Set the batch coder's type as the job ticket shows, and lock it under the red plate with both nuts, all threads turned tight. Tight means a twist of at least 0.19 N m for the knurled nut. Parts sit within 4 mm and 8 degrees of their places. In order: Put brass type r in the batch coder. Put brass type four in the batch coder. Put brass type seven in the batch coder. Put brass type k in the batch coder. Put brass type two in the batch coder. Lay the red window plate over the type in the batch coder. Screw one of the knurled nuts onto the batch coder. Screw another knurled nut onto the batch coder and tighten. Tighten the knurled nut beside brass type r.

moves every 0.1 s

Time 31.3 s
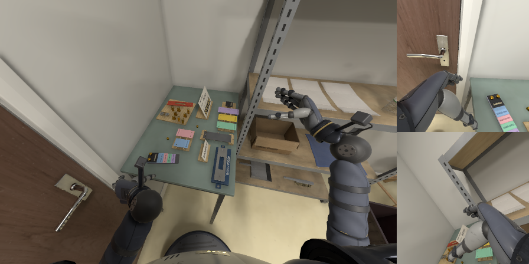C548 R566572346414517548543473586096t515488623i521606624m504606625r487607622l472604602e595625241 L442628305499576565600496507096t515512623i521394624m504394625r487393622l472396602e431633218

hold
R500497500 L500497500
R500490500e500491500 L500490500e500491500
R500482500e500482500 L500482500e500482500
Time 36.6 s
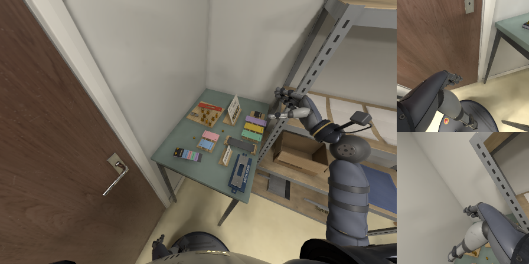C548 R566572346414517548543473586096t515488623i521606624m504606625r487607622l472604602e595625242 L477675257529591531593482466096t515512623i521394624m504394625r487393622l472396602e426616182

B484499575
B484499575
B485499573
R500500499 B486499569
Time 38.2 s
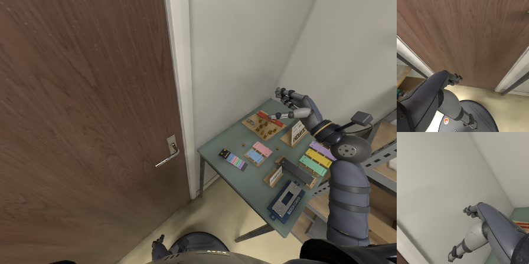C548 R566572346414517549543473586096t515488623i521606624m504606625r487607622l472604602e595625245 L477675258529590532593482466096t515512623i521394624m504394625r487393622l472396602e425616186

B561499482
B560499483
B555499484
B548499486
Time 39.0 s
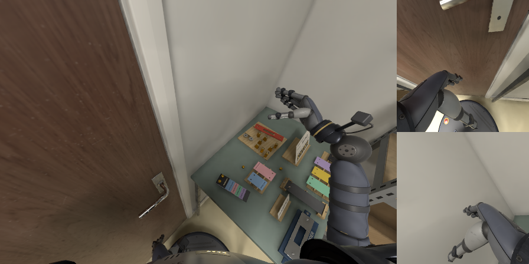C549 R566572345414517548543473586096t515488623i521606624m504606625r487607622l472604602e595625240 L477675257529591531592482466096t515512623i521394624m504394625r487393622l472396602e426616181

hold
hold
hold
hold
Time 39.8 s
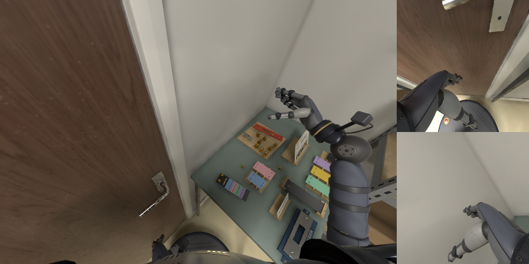C548 R566572346414517548543473586096t515488623i521606624m504606625r487607622l472604602e595625242 L477675257529591531593482466096t515512623i521394624m504394625r487393622l472396602e426616182

Ri498500500m500480498r500487501l500497502
Ri496500500m500453483r500460494l502476507
Ri495500500m502443459r502438468l506444494
Ri496500500m502459454r503447450l507438465
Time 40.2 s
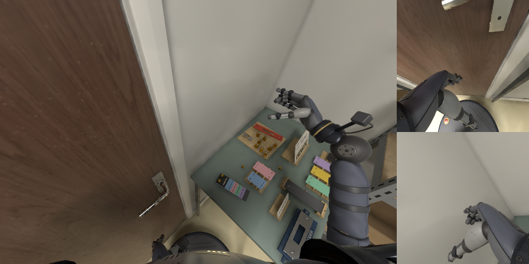C548 R566572346414517548543473586080t515488623i518606624m504561609r487567615l474578609e595625241 L477675257529591531593482466096t515512623i521394624m504394625r487393622l472396602e426616182

Rm502483466r502474451l505460454
Rr501495472l502489463
Rm500499495l500500487
Rt500501500i500495501l500501494
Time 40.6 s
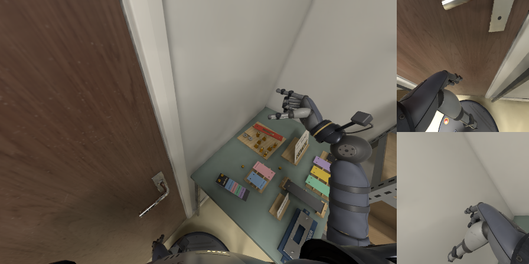C548 R566572346414517548543473586072t515488623i515605624m506544575r490540567l479539562e595625241 L477675257529591531593482466096t515512623i521394624m504394625r487393622l472396602e426616182

R502500502499499505500t500510501i500485501m500500499
R505499505498497512500t500512501i500484501
R510498510496495520500t500515501i500487500
R515496513495493527500t500513500i500487500
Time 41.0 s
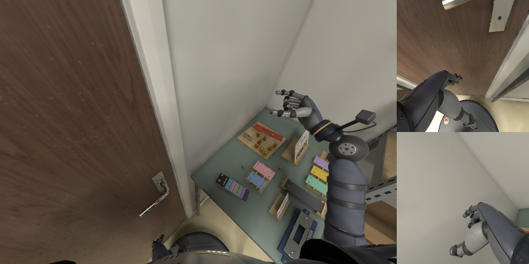C548 R569571348410503544543483589052t515500624i516589625m506544574r490540566l478539560e594626243 L477675257529591531593482466096t515512623i521394624m504394625r487393622l472396602e426616182

R520494515496493532500t500513500i500487500
R523493516496494534500t500513500i500487500e481507518
R526492517496495534500t500512500i500488500e480506520
R529492518497496534500t500510500i500494500
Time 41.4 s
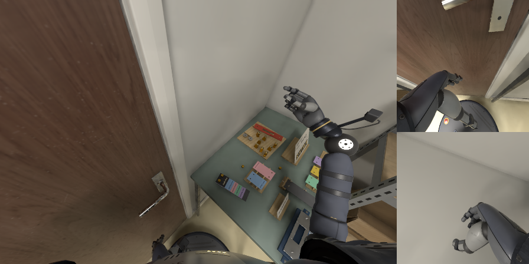C548 R579566355416461537536510593029t515515624i516574625m506544574r490540566l478539560e587628251 L477675257529591531593482466096t515512623i521394624m504394625r487393622l472396602e426616182

R531493518498497534500t500509500i500496500
R533493518498497534500t500498500
R533494519498497534500t501506499i501489498m500500499r500500499l501500499
R533496520498497534500t500503500i499497500m501500500r500500499l501500500
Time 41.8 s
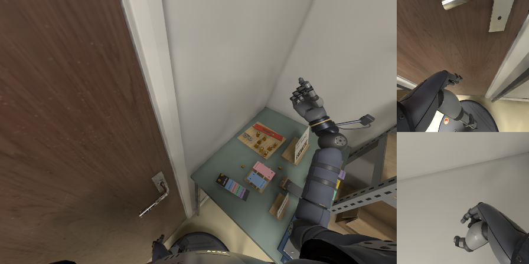C548 R594562363445424535521528594021t515520624i516569625m506544574r490540566l478539559e580628260 L477675257529591531593482466096t515512623i521394624m504394625r487393622l472396602e426616182

R532498520499497535500m500500501r501500500
R530499521499497535500i499501500m500500501r500500501
R527500522499497534500t501513497i502488497m500500498r500500498l500500499e493495517
R525501523499496534500t500501500i500499500m500500499r499500500l499500500e498494516
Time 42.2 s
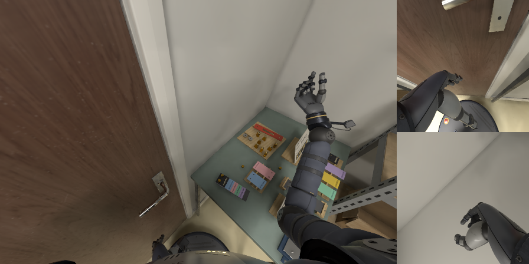C548 R608561371483408534502534594015t515524624i515566625m506544575r490540566l479539560e575626269 L477675257529591531593482466096t515512623i521394624m504394625r487393622l472396602e426616182

R523503524499495534500i499504501l500500501e497493517
R520504525499495534500m500500501r500500501l500500501e497493518
R516505526499495533500e500492516
R512506527499494533500e505491514
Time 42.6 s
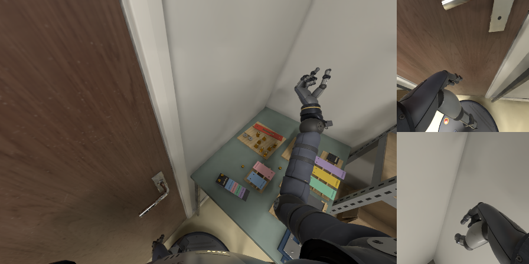C548 R619562382529411535478530593014t515526624i515567625m506544574r490540566l478539560e574623277 L477675257529591531593482466096t515512623i521394624m504394625r487393622l472396602e426616182

R510508527499493534500e512490512
R508509526498493534500
R506511525498493533500
R505515524497494533500
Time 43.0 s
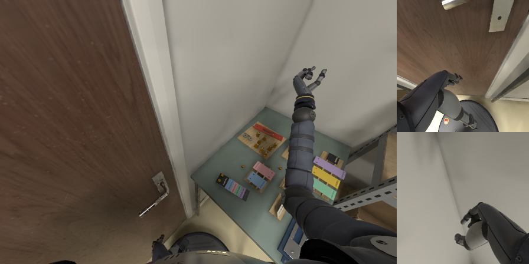C548 R625567395568440542455512589015t515525624i515568625m507544574r490540566l478539560e581618281 L477675257529591531593482466096t515512623i521394624m504394625r487393622l472396602e426616182

R502518524496494534500
R501521522496494534500
R500524519495495534500
R500527516494496534500
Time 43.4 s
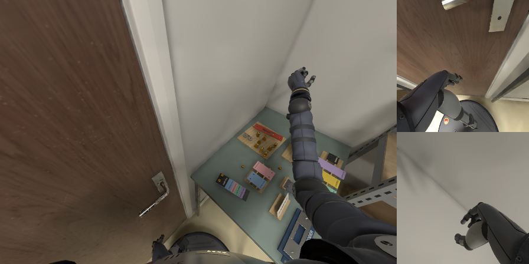C548 R627578405585484551448491585015t515525624i515568625m507544574r490540566l478539560e588612286 L477675257529591531593482466096t515512623i521394624m504394625r487393622l472396602e426616182

R500531512493498533500
R499534508492499533500
R498537504491500534500
R499539501490501534500e496495507
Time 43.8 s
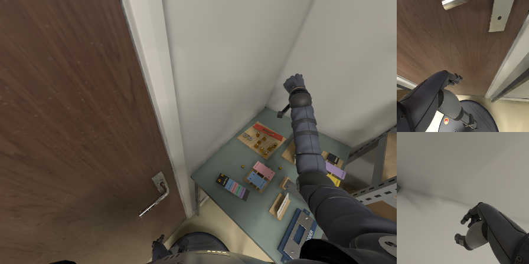C548 R626596409580533551455476586015t515525624i515568625m507544574r490540566l478539560e590608289 L477675257529591531593482466096t515512623i521394624m504394625r487393622l472396602e426616182

R499541496490503533500e493497507
R498542492489505533500
R498542487488507532500
R498541483487508531500
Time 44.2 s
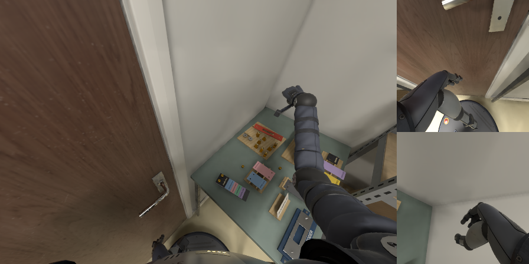C548 R625616405555575537475473593015t515525624i515568625m507544574r490540566l478539560e588607291 L477675257529591531593482466096t515512623i521394624m504394625r487393622l472396602e426616182

R498540479486509530500
R498537476485510529500
R498532476486510526500
R499526478488510522500
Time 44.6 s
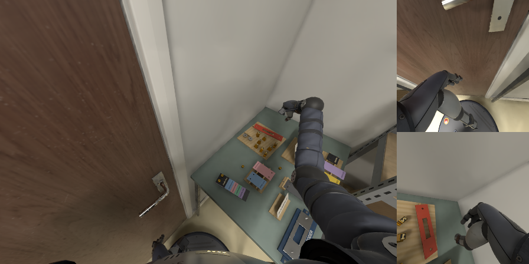C548 R622633394520597513499488599015t515525624i515568625m507544574r490540566l478539560e587606293 L477675257529591531593482466096t515512623i521394624m504394625r487393622l472396602e426616182

R499520481490509517500
R499515484492507513500
R499508490495504508500
R500503496
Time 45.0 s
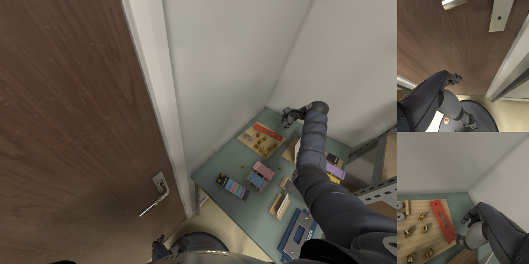C548 R621640387500600500511500599015t515525624i515568625m507544574r490540566l478539560e588606293 L477675257529591531593482466096t515512623i521394624m504394625r487393622l472396602e426616182

R500500499499500500500
hold
hold
R496498493500505497500
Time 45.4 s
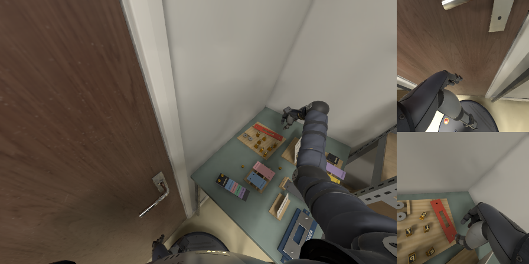C548 R621640387500600499511501599015t515525624i515568625m507544574r490540566l478539560e588606293 L477675257529591531593482466096t515512623i521394624m504394625r487393622l472396602e426616182

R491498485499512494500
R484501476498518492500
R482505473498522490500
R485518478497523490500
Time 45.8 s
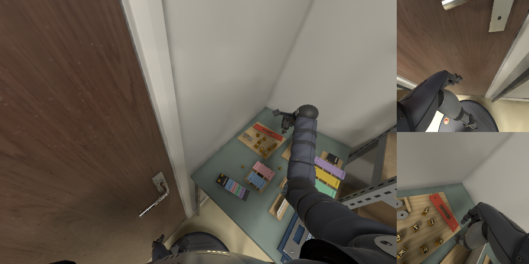C548 R616641377511599496535500594015t515525624i515568625m507544574r490540566l478539560e580616284 L477675257529591531593482466096t515512623i521394624m504394625r487393622l472396602e426616182

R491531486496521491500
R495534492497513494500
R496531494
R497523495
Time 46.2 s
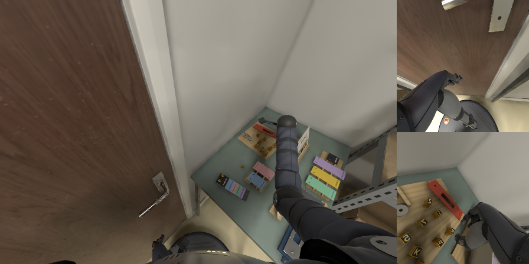C548 R614653373518598489553499585015t515525624i515568625m507544574r490540566l478539560e573621280 L477675257529591531593482466096t515512623i521394624m504394625r487393622l472396602e426616182

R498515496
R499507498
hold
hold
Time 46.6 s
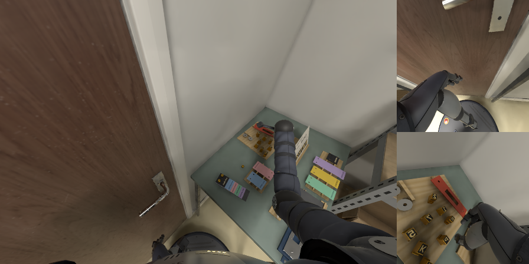C548 R613658371518598489553499585015t515525624i515568625m507544574r490540566l478539560e573622279 L477675257529591531593482466096t515512623i521394624m504394625r487393622l472396602e426616182

hold
hold
R499489502501501502500
R498479504502502505500
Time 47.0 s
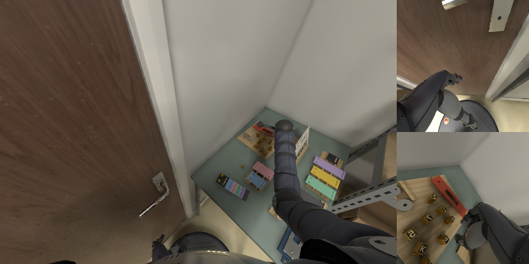C548 R613657372517598490554500584015t515525624i515568625m507544574r490540566l478539560e573622279 L477675257529591531593482466096t515512623i521394624m504394625r487393622l472396602e426616182

R497476508504503507500
R496481511505503508500
R495501510505503508500e504498503
R497520507505503506500e506502496
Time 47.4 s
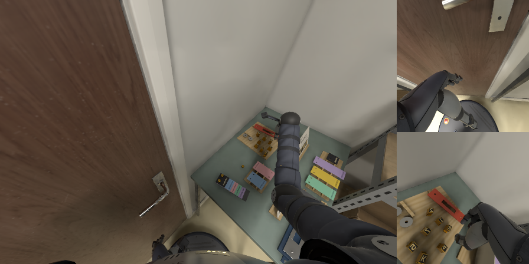C548 R610650376505600496557500582015t515525624i515568625m507544574r490540566l478539560e573620283 L477675257529591531593482466096t515512623i521394624m504394625r487393622l472396602e426616182

R499524503504502505500
R500516502503501503500
R499508501501501501500
hold
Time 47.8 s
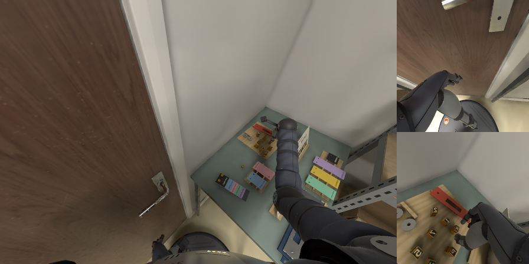C548 R610658377500600500559500581015t515525624i515568625m507544574r490540566l478539560e573621281 L477675257529591531593482466096t515512623i521394624m504394625r487393622l472396602e426616182

hold
hold
hold
R501505502
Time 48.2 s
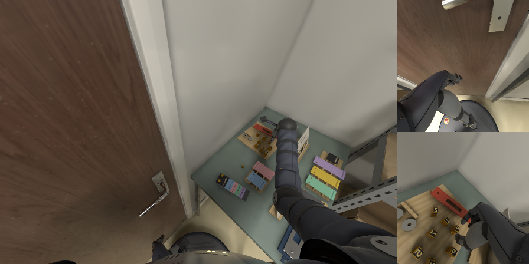C548 R610658377500600500559500580015t515525624i515568625m507544574r490540566l478539560e573621281 L477675257529591531593482466096t515512623i521394624m504394625r487393622l472396602e426616182

R502510504
R501513503
R501513501
R500510500
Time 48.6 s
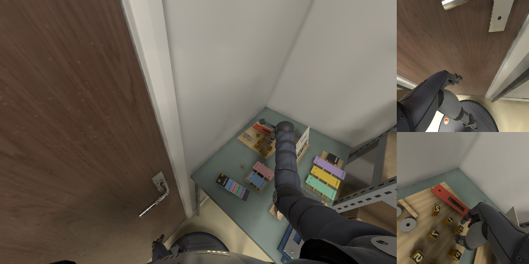C548 R610664378500600499559500580015t515525624i515568625m507544574r490540566l478539560e574620282 L477675257529591531593482466096t515512623i521394624m504394625r487393622l472396602e426616182

R500506500
hold
R500501500500500501500
R500500500
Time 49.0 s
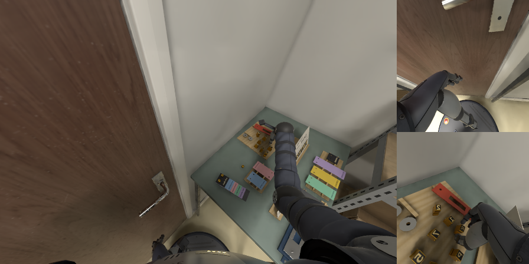C548 R610665378500600500559500580015t515525624i515568625m507544574r490540566l478539560e574620282 L477675257529591531593482466096t515512623i521394624m504394625r487393622l472396602e426616182

hold
Rt500504500i500496500
Rt500505500i501495500
Rt500505500
Rt500504500i501495500
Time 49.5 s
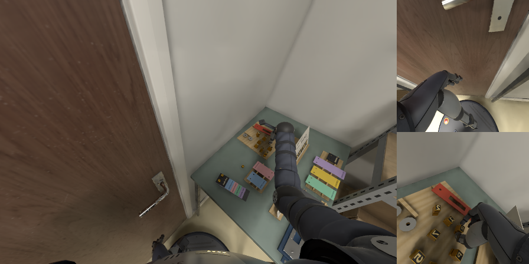C548 R610665379500600500559501580009t515530624i516564625m507544574r490540566l478539560e574620282 L477675257529591531593482466096t515512623i521394624m504394625r487393622l472396602e426616182

Rt500504500i500495500
Rt500504500
Rt500502499i500497499
Rt500509497i501491497m500500498r500500498l501500498
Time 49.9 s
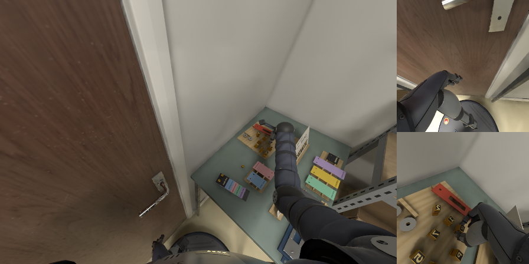C548 R610665379500600500559501580005t515532625i516560626m507544574r490540566l478539560e574620282 L477675257529591531593482466096t515512623i521394624m504394625r487393622l472396602e426616182

Rt501516494i503484493m500500497r500500497l501500497
Rt501519493i503482493
R500498499t502519494i503482493m500500497r500500497l501500497
R500488499m500500497r500500497
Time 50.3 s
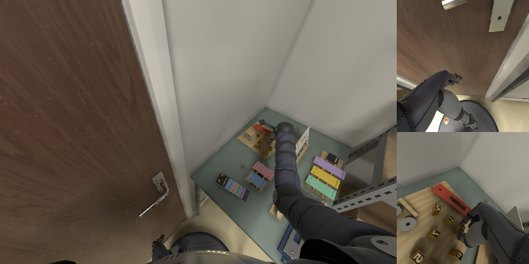C548 R610665378500600500559501580003t515533624i516559625m507544571r490540563l479539557e574620282 L477675257529591531593482466096t515512623i521394624m504394625r487393622l472396602e426616182

R499475499m500500497l501500498
R499461495m500500497r500500497l500500498
R499452487
R499449477m500500497r500501497l500500498
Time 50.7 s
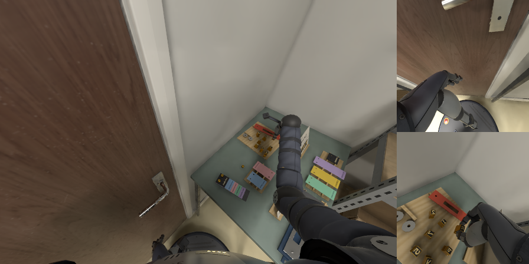C548 R610652376500600500559500580003t515534624i516559625m507544568r490540560l479539554e574620281 L477675257529591531593482466096t515512623i521394624m504394625r487393622l472396602e426616182

R499449468500500500500
R499455459m500500497l500501498
R498463453
R497482446m500501498r499501499
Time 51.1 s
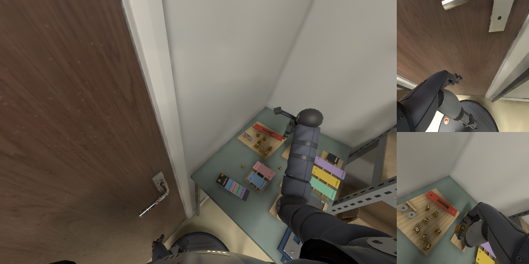C548 R609630359500600501560499580003t515534624i516559625m507544564r490541558l479540552e575624274 L477675257529591531593482466096t515512623i521394624m504394625r487393622l472396602e426616182

R496500441
R496512439m500501499l500501499e500518445
R497517439499499500500r500501499e506514435
R497519439500496500500e509508427
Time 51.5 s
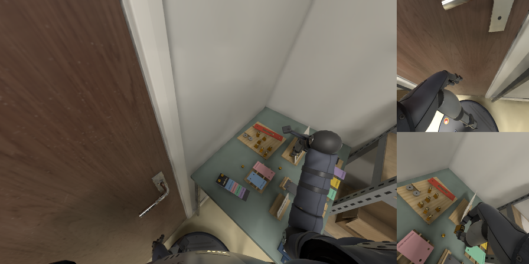C548 R608633333500600501559499581003t515534624i516559625m507545563r490542557l478541551e576631251 L477675257529591531593482466096t515512623i521394624m504394625r487393622l472396602e426616182

R497519440500491500500e511500420
R497516447501481499500e510491421
R497514455503472499500e509483426
R497513459504469499500
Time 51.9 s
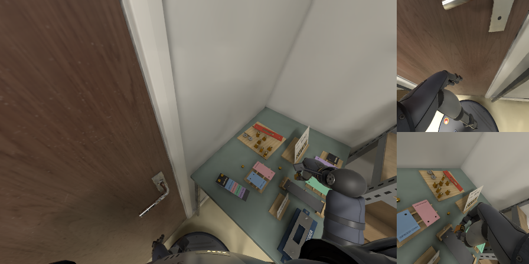C548 R606640310501600503535496594003t515534624i516559625m507545563r490542556l478541551e580628217 L477675257529591531593482466096t515512623i521394624m504394625r487393622l472396602e426616182

R498512460504468499500
R498512460505468500500
R498512460505468501500e505470455
R498512460504468502500e503474467
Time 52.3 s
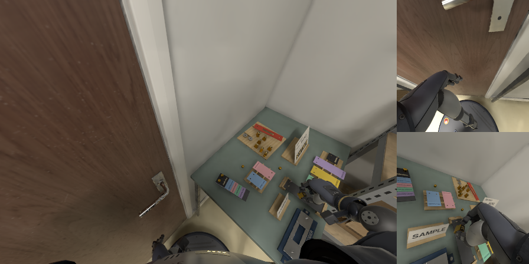C548 R605645292499599511487489599003t515534624i516559625m507545563r490542556l478541551e583615192 L477675257529591531593482466096t515512623i521394624m504394625r487393622l472396602e426616182

R498512461504468502500e507475475
R499512463504469502500e510479482
R499512465504471503500
R499513470503475503500
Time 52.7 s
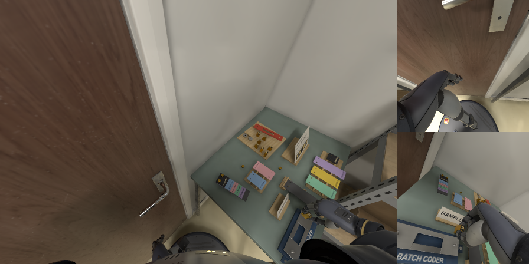C548 R604650276490598514445483582003t515534624i516559625m507545563r490542556l478541551e587605183 L477675257529591531593482466096t515512623i521394624m504394625r487393622l472396602e426616182

R499516476502481502500
R498517487501488501500
R499515496
R500509500
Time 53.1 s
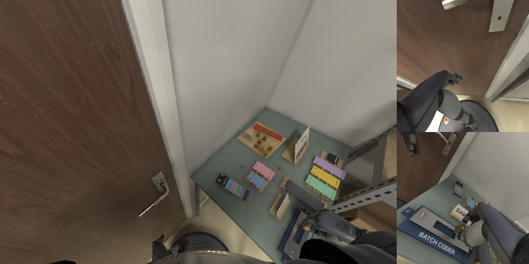C548 R604657269485598514431480570003t515534624i516559625m507545563r490542556l478541551e588604183 L477675257529591531593482466096t515512623i521394624m504394625r487393622l472396602e426616182

R500503500
R499500500500499500500
hold
R500500500
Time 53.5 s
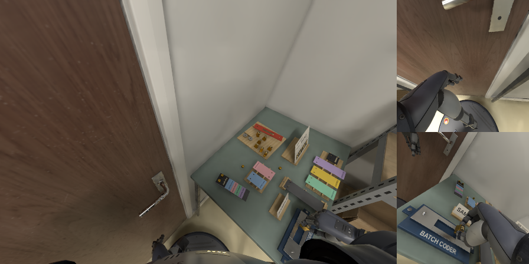C548 R604658269485598514431480569003t515534624i516559625m507545563r490542556l478541551e588605183 L477675257529591531593482466096t515512623i521394624m504394625r487393622l472396602e426616182

hold
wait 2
R501502499500502501500
R501504498501503502500
R501505499
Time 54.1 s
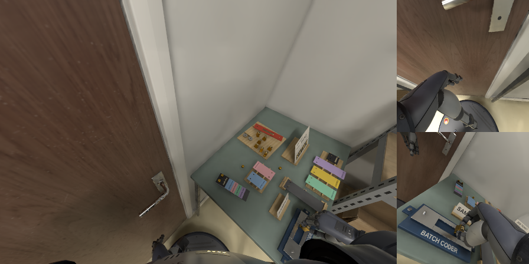C548 R604659269485598515432479570003t515534624i516559625m507545563r490542556l478541551e587605183 L477675257529591531593482466096t515512623i521394624m504394625r487393622l472396602e426616182

R501505500
R501505501
R501504501
R501502500499500499500
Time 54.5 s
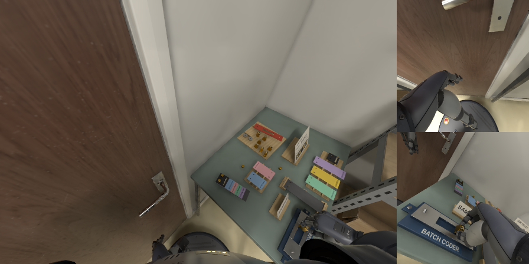C548 R605661269484597515433478571003t515534624i516559625m507545563r490542556l478541551e587606184 L477675257529591531593482466096t515512623i521394624m504394625r487393622l472396602e426616182

R502501499498500498500
R500501500494500494500
R497501503491500491500
R497502503492500492500
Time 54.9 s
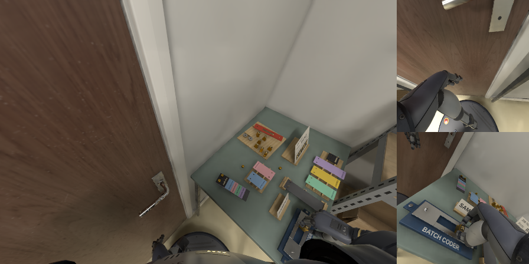C548 R605662269492599507431489572003t515534624i516559625m507545563r490542556l478541551e589605184 L477675257529591531593482466096t515512623i521394624m504394625r487393622l472396602e426616182

R499503503494500494500
R499503502496500496500
R499503501498500498500
hold
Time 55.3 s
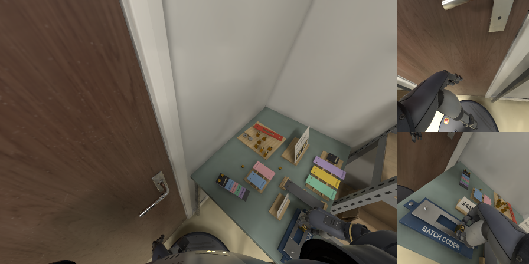C548 R604663270498600501431498572003t515534624i516559625m507545563r490542556l478541551e591604185 L477675257529591531593482466096t515512623i521394624m504394625r487393622l472396602e426616182

R500501500
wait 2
Rt502513495i502486495r500501500
Rt501505499i501495499
Rt500499500i500501500r500499500
